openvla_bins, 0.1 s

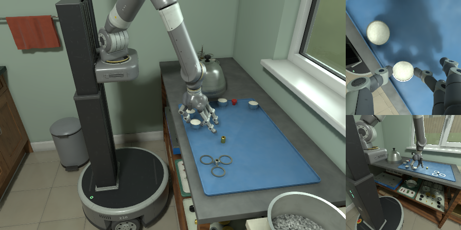R 108 29 1221, 9 74 66, 91 21 -36, 46, tips 0 -36 176, 30 95 177, 0 33 178, -30 102 174. Base. Camera 1508, -2 -84 -54

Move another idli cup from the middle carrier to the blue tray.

128 129 128 128 128 128 52 128 125 129 128 128 128 128 132 129 128 126 129 128 128 128
